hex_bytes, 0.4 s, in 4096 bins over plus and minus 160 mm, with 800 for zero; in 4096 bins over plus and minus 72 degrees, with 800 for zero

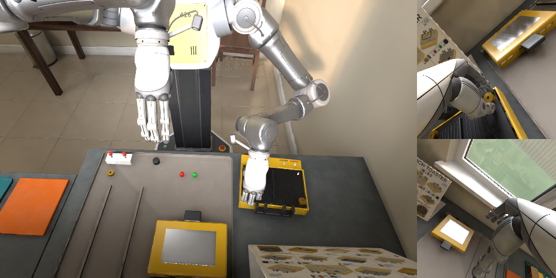R -96 393 392, 0 100 0, -4 0 -100, 104, tips 9 -10 133, 25 112 135, 7 113 135, -11 113 131. L 129 769 395, 0 100 0, 14 0 99, 19, tips 15 -32 135, 26 -68 136, 7 -67 135, -11 -43 71. Base. Camera 836, 0 77 64, 100 0 0

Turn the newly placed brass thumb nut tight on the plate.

80380080080080080000080080080080080080080080080080080080080080080080180398DF9D7F67DD7FA80585A7F68017F77FA8008007D8800800800
